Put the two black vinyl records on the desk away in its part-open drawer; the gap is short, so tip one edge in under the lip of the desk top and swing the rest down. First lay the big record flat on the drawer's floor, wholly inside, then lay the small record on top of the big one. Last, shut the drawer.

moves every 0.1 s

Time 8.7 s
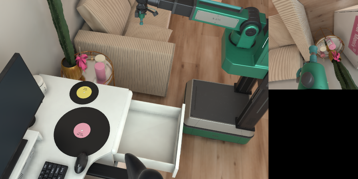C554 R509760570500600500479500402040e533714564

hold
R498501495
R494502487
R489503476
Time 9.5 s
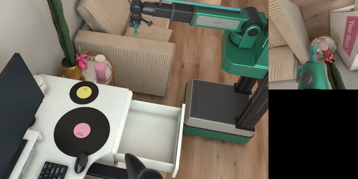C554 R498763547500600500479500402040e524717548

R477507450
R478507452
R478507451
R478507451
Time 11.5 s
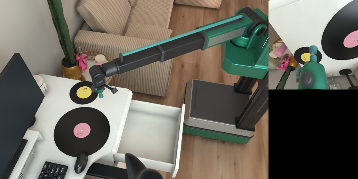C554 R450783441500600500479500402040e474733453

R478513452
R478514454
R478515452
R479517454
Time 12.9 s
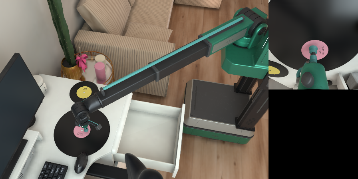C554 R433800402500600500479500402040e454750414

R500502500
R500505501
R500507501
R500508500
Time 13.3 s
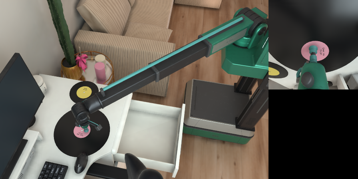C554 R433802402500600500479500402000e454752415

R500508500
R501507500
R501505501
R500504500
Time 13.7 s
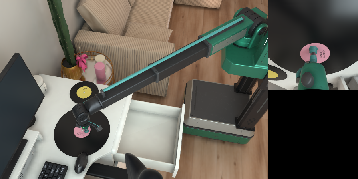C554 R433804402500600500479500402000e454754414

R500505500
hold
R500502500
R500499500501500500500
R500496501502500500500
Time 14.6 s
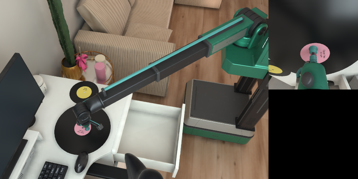C554 R434803405499600505479504402000e455752415

R505498515
R507498515
R508496515
R509493513
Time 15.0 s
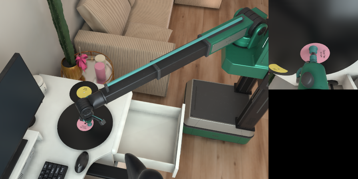C554 R437801412499600505479504402000e458751421

R510490510499500500500
R509489507498500500500
R508490505497500499500
R507493503497500499500
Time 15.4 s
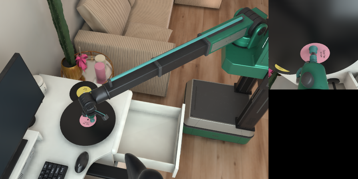C554 R440797415500600502479502402000e462747426

R505495502498500500500
R502497501498500500500
hold
R500500500500500500500
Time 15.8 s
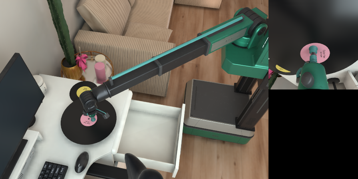C554 R441797415500600500479500402000e463746427

hold
hold
R505498500
R514497499499500499500
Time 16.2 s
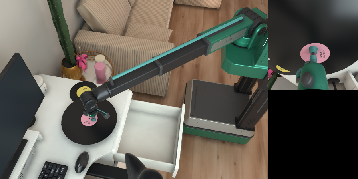C554 R443796415500600500479500402000e464746427

R526495499499500498500
R538492499499500497500
R546490499499500496500
R551490499499500495500
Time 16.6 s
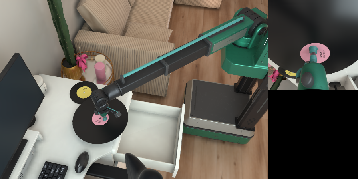C554 R457793414504600499479500402000e477744428

R553490499499500495500
R553490499499500495500
R553489498499500494500
R553488498499500494500
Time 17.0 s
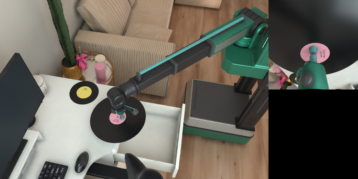C554 R483789414513599497479500402000e496740429

R552488498498500494500
R553488498498500494500
R552488497498500493500
R553488497498500492500
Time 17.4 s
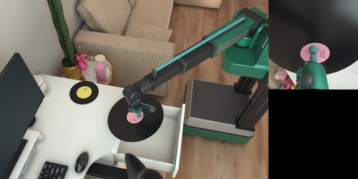C554 R503784413521598495479500402000e514736430

R553488497498500492500
R554489496498500491500
R547498496498500491500
R541509497498500492500
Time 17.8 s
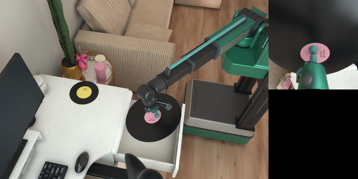C554 R528781411535593492479500402000e529735430

R528524499499500494500
R514538500499500496500
R502547500
R493552502500500500500
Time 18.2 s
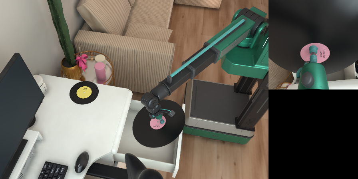C554 R533798411540591491479500402000e534749431

R487552503501500503500
R482551504501500505500
R478549505501500508500
R475546506502500511500
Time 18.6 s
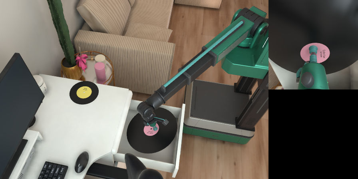C554 R525821413532595493479500402000e529768431

R479542505503500514500
R486539503504500517500
R494536502504500517500
R498533501503500515500
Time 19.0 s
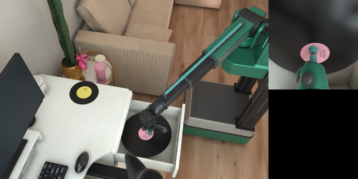C554 R520838414509600499479500402000e533781430

R499528500502500510500
R500523500501500506500
R500516500500500503500
R500512500
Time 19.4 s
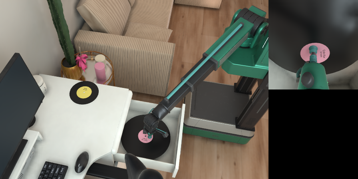C554 R520847414500600500479500402000e537790429

R500508500
R500506500
hold
R500501500500500500500
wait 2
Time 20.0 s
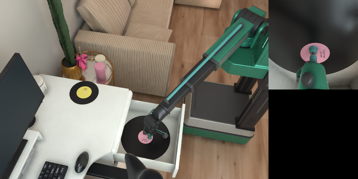C554 R520849414500600500479500402000e537792429

R500502500500500500530
hold
hold
hold
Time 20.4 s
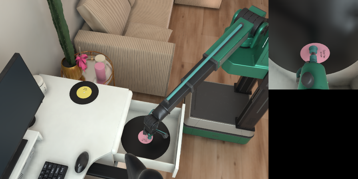C554 R520849414500600500479500402000e538792429

hold
hold
hold
R500499500
R500497500
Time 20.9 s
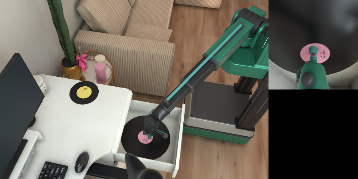C554 R520849414500600500479500402040e537792429

R500490500
R500481501
R499469502
R497460502
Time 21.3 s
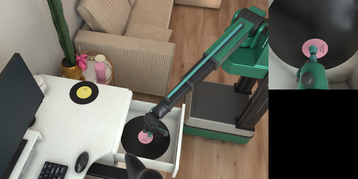C554 R520841414500600500479500402040e538785430

R494452503
R492449505
R491449506
R489449507
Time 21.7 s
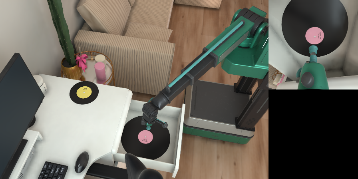C554 R516820416500600500479500402040e535766432

R486451509
R481453512
R474459516
R467466519
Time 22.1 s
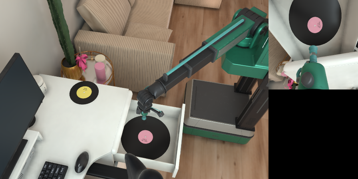C554 R508800421500600500479500402040e528749436

R461474522
R458480524
R457486525
R456490526
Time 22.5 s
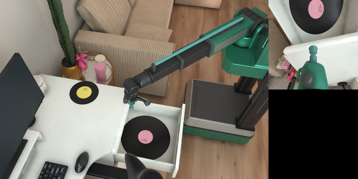C554 R493791430500600500479500402040e512740445

R454494527
R453497527
R454499526
R454500526
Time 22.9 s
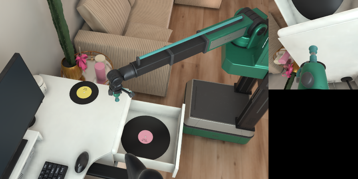C554 R473789442500600500479500402040e493739454

R455502526
R454504526
R454506525
R454508525
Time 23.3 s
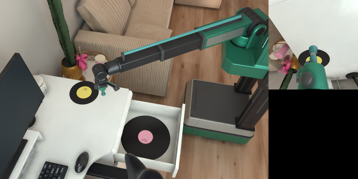C554 R451790454500600500479500402040e474741463

R455512524
R458515522
R465517517
R475516512
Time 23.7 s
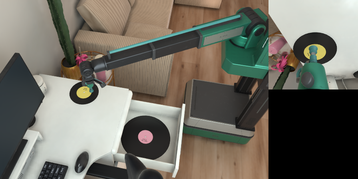C554 R433796463500600500479500402040e456746471

R484512507
R491508504
hold
R500501501
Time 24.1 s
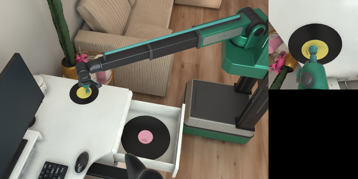C554 R428800465500600500479500402040e452750473

hold
R500500500
R500501499500500500460
R500503500
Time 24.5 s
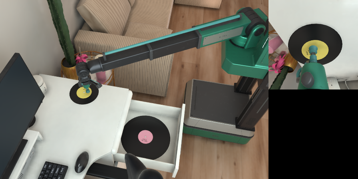C554 R428801465500600500479500402040e452750473

R500506500
R500508500
R500508500
R500507500
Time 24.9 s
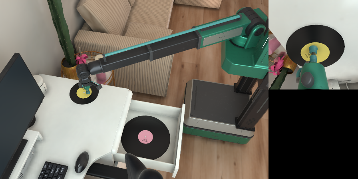C554 R428804465500600500479500402000e452753473

R500506500
R500504500
R500504500
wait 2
R500501500
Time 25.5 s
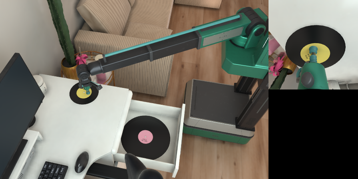C554 R428804465500600500479500402000e452754473

R500497500
R500492500
R500487500
R500486500
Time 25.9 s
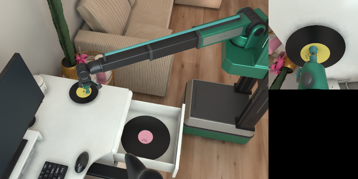C554 R428801465500600500479500402000e452751473

R500487500
R500489500
R500492500
hold
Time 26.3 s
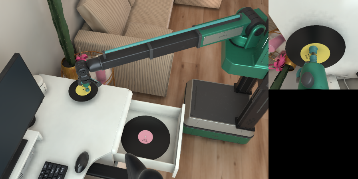C554 R428797465500600500479500402000e452747473

hold
R501499500
R508498496
R517497491
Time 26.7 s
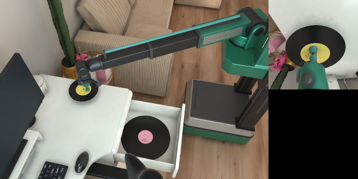C554 R429796465500600500479500402000e453746472

R529496484500500499500
R538494479500500498500
R544493476499500498500
R547493475499500498500
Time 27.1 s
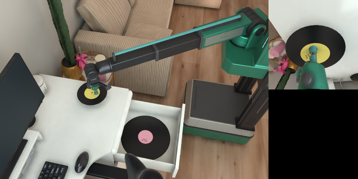C554 R445794456502600499479500402000e467744465

R549494474500500498500
R548494474500500497500
R549494473499500497500
R549494474499500498500
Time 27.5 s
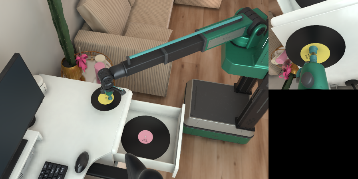C554 R466791445506600499479500402000e486742456

R549494474499500498500
R549495474499500497500
R548496475500500497500
R549496475500500497500
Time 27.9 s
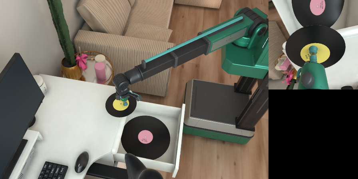C554 R487789434509600498479500402000e504740447

R551496474499500497500
R549498476499500497500
R549502476499500497500
R547508476
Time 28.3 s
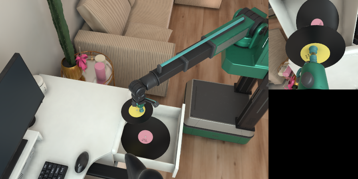C554 R509789423514599497479500402000e523740439

R543518477499500498500
R538528479
R522538486
R509548492500500501500
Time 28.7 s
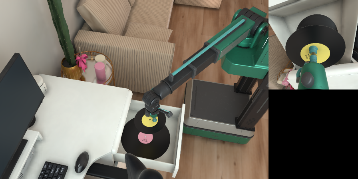C554 R524800414515599497479500402000e536750432

R500554496500500502500
R495555499501500504500
R492555501501500506500
R491554501502500507500
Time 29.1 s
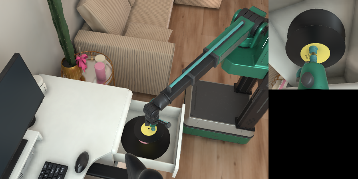C554 R523824414510599498479500402000e537770430

R492549501502500507500
R493540501501500507500
R495531502501500505500
R498523501
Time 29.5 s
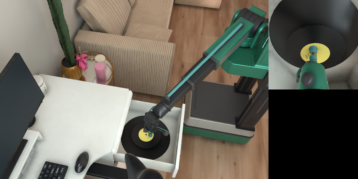C554 R520841414502600500479500402000e538786429

R499516500500500501500
R500511500
R500508501
R500505500
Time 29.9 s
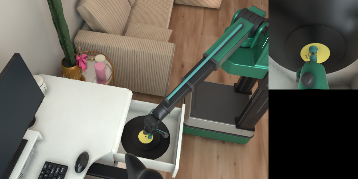C554 R520848414500600500479500402000e538791429

R499502500
hold
hold
R500501500500500500530
hold
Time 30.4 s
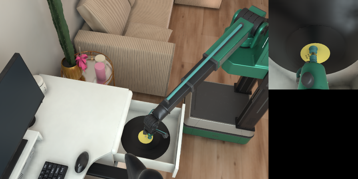C554 R520849414500600500479500402000e538792429

hold
hold
hold
hold
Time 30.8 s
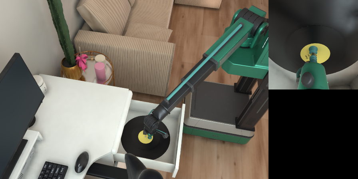C554 R520849414500600500479500402040e538792429

hold
R500499500
R500494500
R500487500
R501476499500500501500
